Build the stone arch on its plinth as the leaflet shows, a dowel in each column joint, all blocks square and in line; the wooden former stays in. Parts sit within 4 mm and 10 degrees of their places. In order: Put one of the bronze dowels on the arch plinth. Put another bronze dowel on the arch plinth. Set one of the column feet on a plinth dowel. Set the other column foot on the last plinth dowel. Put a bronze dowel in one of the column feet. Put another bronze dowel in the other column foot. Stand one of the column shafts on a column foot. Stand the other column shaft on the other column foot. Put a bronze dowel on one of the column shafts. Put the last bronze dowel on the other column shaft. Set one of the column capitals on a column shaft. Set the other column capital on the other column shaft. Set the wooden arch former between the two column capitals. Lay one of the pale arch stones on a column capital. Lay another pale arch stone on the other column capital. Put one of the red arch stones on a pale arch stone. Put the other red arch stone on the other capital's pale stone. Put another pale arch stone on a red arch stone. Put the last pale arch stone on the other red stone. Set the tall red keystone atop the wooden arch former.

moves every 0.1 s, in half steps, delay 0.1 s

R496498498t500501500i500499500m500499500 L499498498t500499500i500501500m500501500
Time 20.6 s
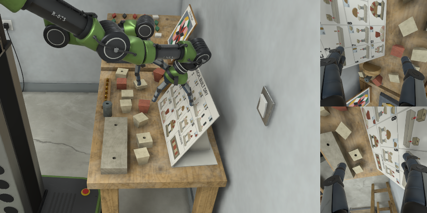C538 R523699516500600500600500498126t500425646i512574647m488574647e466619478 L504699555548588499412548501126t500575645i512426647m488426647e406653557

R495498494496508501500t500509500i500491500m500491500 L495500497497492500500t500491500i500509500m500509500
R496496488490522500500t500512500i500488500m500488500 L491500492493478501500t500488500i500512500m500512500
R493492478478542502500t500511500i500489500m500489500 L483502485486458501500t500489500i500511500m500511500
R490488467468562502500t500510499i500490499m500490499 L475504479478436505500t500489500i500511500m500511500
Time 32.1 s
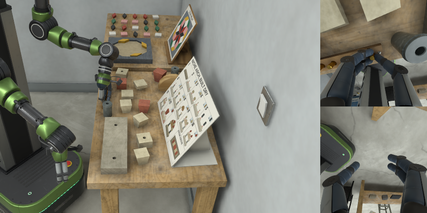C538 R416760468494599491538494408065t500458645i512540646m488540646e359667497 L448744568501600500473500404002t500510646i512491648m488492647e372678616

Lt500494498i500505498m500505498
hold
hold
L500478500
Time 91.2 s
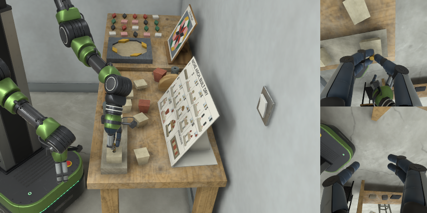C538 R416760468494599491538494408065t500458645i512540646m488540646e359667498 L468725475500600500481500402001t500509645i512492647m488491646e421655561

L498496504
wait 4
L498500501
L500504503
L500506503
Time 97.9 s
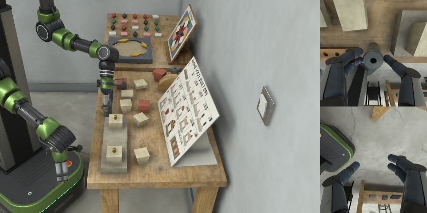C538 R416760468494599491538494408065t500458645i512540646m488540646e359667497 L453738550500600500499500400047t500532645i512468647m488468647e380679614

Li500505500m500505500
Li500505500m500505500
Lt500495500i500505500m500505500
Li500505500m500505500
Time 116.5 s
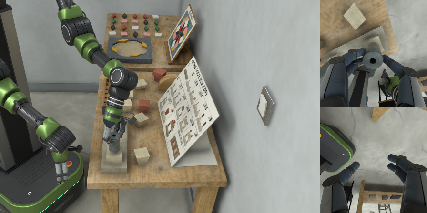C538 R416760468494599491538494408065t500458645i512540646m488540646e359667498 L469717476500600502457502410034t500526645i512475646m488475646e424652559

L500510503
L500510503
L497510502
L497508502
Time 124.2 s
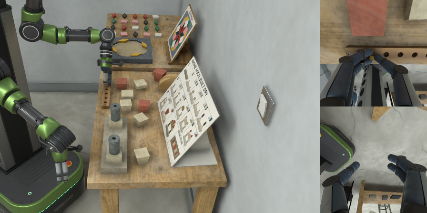C538 R416760468494599491538494408065t500458645i512540646m488540646e359667497 L445744604500600500499500400002t500509646i512490647m488491647e361676608

Lt500496498i500503498m500503498
hold
hold
hold
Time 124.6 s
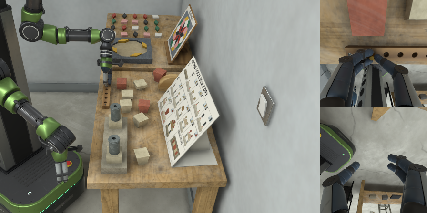C538 R416760468494599491538494408065t500458645i512540646m488540646e359667497 L445744604500600500499500400001t500509645i512491646m488491647e361676608

L498478501
L499456496500502503500
L509428470500512510500
L519410437502524519500
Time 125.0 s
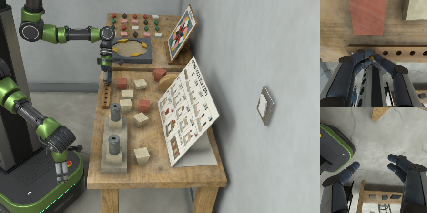C538 R416760468494599491538494408065t500458645i512540646m488540646e359667497 L445739603499600500498500400001t500509645i512491646m488491647e361676608

L529404398500532520500
L534404372499536518500
L536412352497536512500
L537416343495534507500
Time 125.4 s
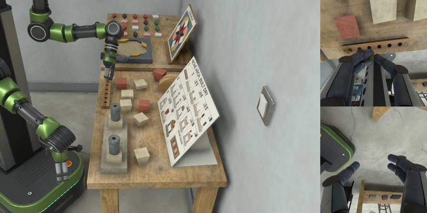C538 R416760468494599491538494408065t500458645i512540646m488540646e359667497 L450725586490599502480500402001t500509645i512491646m488491647e374678613

L535422338493530501500
L534426336493526498500
L533428334492522493500
L534430333494520492500
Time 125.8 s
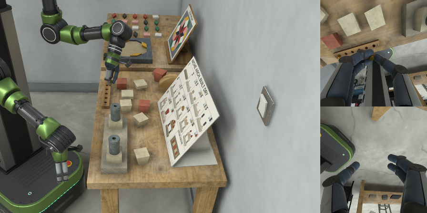C538 R416760468494599491538494408065t500458645i512540646m488540646e359667497 L456715565490599501467498406001t500509645i512491646m488491647e386679611

L533432332494516489500
L533438332496514488500
L529454340497510487500
L526472358499508488500
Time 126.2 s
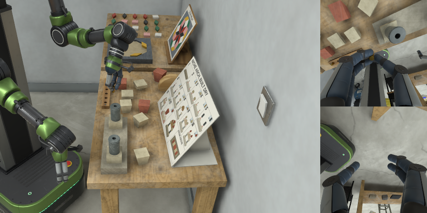C538 R416760468494599491538494408065t500458645i512540646m488540646e359667497 L462705536496600500458499409001t500509645i512491646m488491647e403676598

L516502401498504491500
L508524443
L503528478
hold
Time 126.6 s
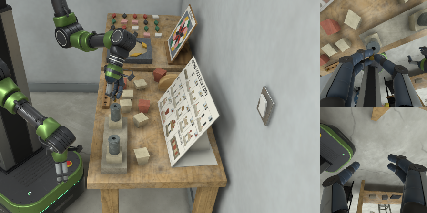C538 R416760468494599491538494408065t500458645i512540646m488540646e359667498 L464707524499600500457500410001t500509645i512491646m488491647e407674592

L500508500499500498500
hold
hold
hold
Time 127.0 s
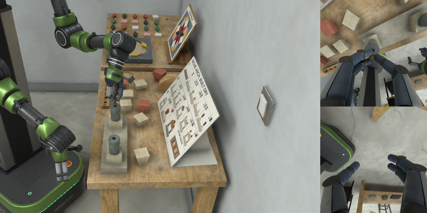C538 R416760468494599491538494408065t500458645i512540646m488540646e359667498 L464708524500600500457500410001t500509645i512491646m488491647e407674592

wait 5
L498502501
L498506501
L498508501
L498510501
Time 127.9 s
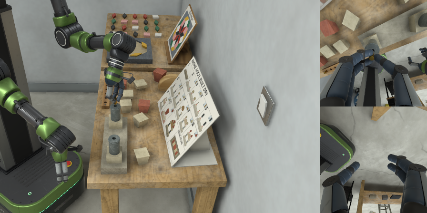C538 R416760468494599491538494408065t500458645i512540646m488540646e359667498 L464708524500600500456500410001t500509645i512491646m488491647e407674593

L498510501
L498510501
L498512501
L498512501
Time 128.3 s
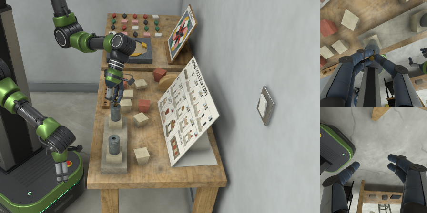C538 R416760468494599491538494408065t500458645i512540646m488540646e359667498 L464710524500600500456500410001t500509645i512491646m488491647e407674593

L498512501
L498512501
L498512501
L498510501
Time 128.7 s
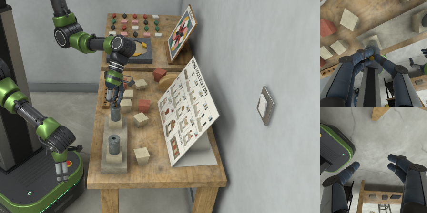C538 R416760468494599491538494408065t500458645i512540646m488540646e359667498 L464712524500600500457500410001t500509645i512491646m488491647e406674593

L498508501
hold
hold
hold
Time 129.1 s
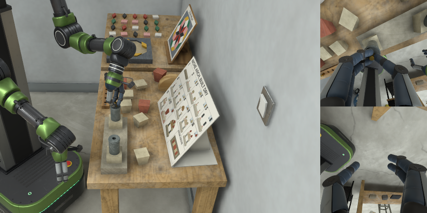C538 R416760468494599491538494408065t500458645i512540646m488540646e359667498 L464714524500600500456500410001t500509645i512491646m488491647e406674593

L498498501
hold
hold
hold
hold
L498496501
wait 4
Lt500499499i500500499m500500499
Lt500505500i500496500m500496500
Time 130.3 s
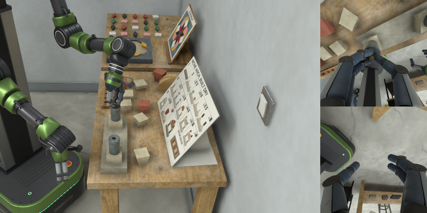C538 R416760468494599491538494408065t500458645i512540646m488540646e359667498 L464713524500600500457500410001t500509645i512491646m488491647e406674593

Lt500508500i500494500m500493500
Lt500508500i500494500
Li500495500m500494500
Lt500502500m500498500
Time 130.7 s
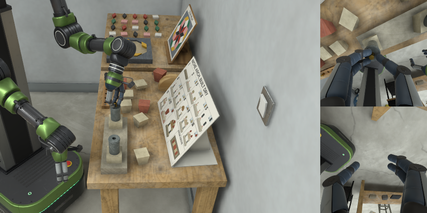C538 R416760468494599491538494408065t500458645i512540646m488540646e359667498 L464713524500600500457500410014t500516645i512485646m488485646e406674593

Li500499500
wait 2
L498480501t500501500m500499500
L498462504500502497500
L495450517498520484500
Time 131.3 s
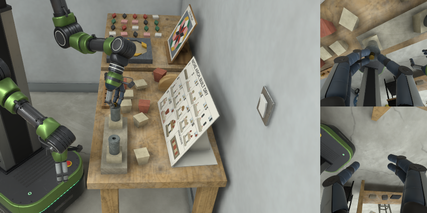C538 R416760468494599491538494408065t500458645i512540646m488540646e359667498 L464712524500600500457500410017t500518645i512484646m488484646e406674593

L489454534494542469500
L484468554495564455500
L482482570496576447500
L480498584501584443500
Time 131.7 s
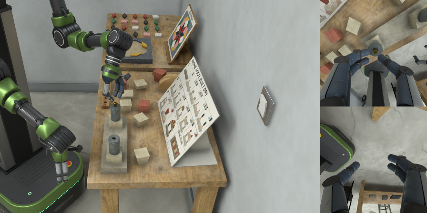C538 R416760468494599491538494408065t500458645i512540646m488540646e359667498 L464706527512599497443504418018t500518645i512484646m488483646e403676596

L479510593507586441500
L478518599514586443500
L478524601518588445500
L479528606523588449500
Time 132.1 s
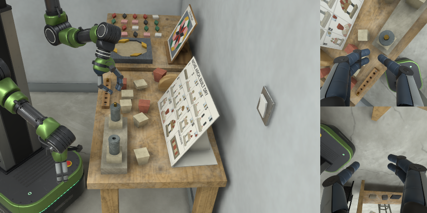C538 R416760468494599491538494408065t500458645i512540646m488540646e359667497 L461707542541590486416531455018t500518645i512484646m488483646e386679610

L477530610530590454500
L477532610536590459500
L478532611542590462500
L478532611546590471500
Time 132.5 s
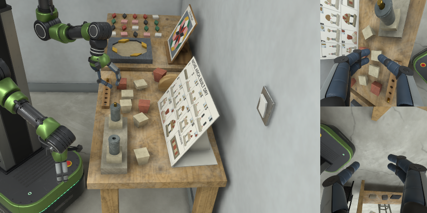C538 R416760468494599491538494408065t500458645i512540646m488540646e359667497 L459712559554581476417556502018t500518645i512484646m488483646e372678619

L478532611551590478500
L478530611554590488500
L478530611559590497500
L477528613559588507500
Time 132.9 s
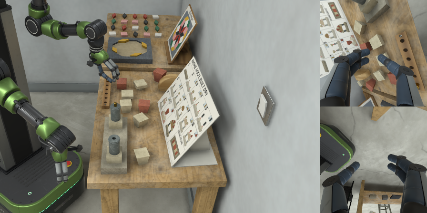C538 R416760468494599491538494408065t500458645i512540646m488540646e359667497 L456717575550581471437557553018t500518645i512484646m488483646e363676622

L475530617560584519500
L471532622559580530500
L469536629558576541500
L463546634554572546500
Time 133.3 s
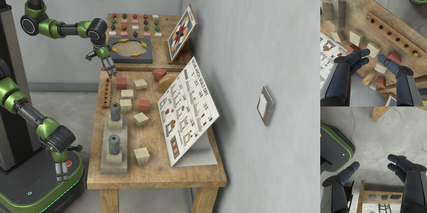C538 R416760468494599491538494408065t500458645i512540646m488540646e359667497 L452722593531593479466531589018t500518645i512484646m488483646e361676620

L461556632548568548500
L468562604535552538500
L478560569523536525500
L487542536513520513500
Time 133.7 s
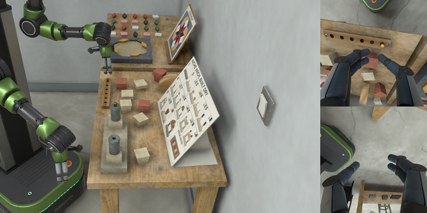C538 R416760468494599491538494408065t500458645i512540646m488540646e359667497 L446730612504600496495504600018t500518645i512484646m488483646e360676617

L494524515
hold
L498504501502502499500
hold
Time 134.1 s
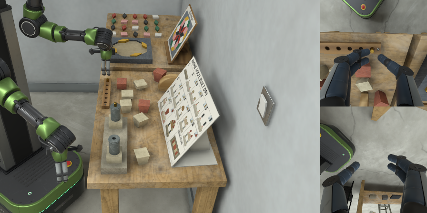C538 R416760468494599491538494408065t500458645i512540646m488540646e359667497 L444734615499600500501500600018t500518645i512484646m488483646e360676617

L498500501
hold
hold
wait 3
L500520500t500499500m500501500
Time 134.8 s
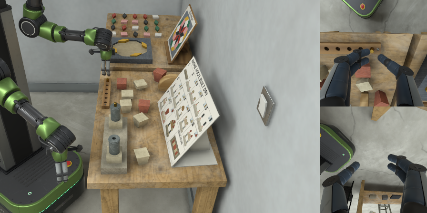C538 R416760468494599491538494408065t500458645i512540646m488540646e359667497 L444734615500600500501500600018t500518645i512484646m488483646e360676617

L503540500t500497499i500501500m500502499
L503554500t500499500i500500501m500501500
L501554502t500498500i500502500m500502500
L500540500t500498500
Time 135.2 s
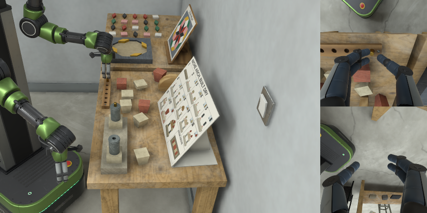C538 R416760468494599491538494408065t500458645i512540646m488540646e359667497 L445740615500600500501500600016t500517645i512484647m488484646e361676617

Lt500500501i500501500m500500501
Lt500498499i500503499m500502499
Lt500499500i500501500m500501500
Lt500500501
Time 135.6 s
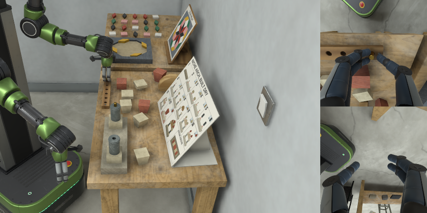C538 R416760468494599491538494408065t500458645i512540646m488540646e359667497 L445744615500600500501500600012t500515645i512486646m488485646e361676617

Lt500498501i500503501m500503501
Lt500496500i500504500m500504500
Lt500494500i500505500m500505500
Lt500494500i500505500m500506500
Lt500495500i500505500m500505500
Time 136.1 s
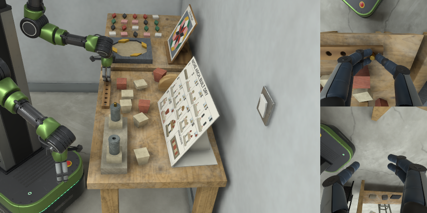C538 R416760468494599491538494408065t500458645i512540646m488540646e359667497 L445744615500600500501500600006t500512645i512489647m488489647e361676617

Lt500500499i500500499m500505500
Lt500497499i500502499m500502499
Lt500495498i500503498m500503498
hold
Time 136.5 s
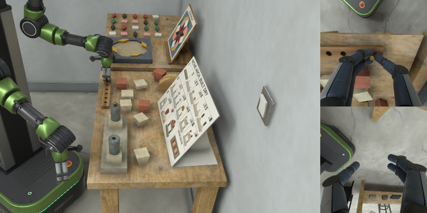C538 R416760468494599491538494408065t500458645i512540646m488540646e359667497 L445744615500600500501500600002t500510646i512490647m488492647e361676617

hold
L498478501
L499454496498502501500
L505424468498520507500
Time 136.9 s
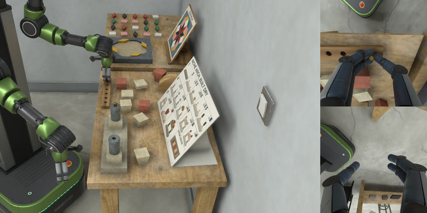C538 R416760468494599491538494408065t500458645i512540646m488540646e359667497 L445744615500600500501500600001t500509646i512491646m488491647e361676617

L511406433495540517500
L520400393495560522500
L523406365491572525500
L526416345487578523500
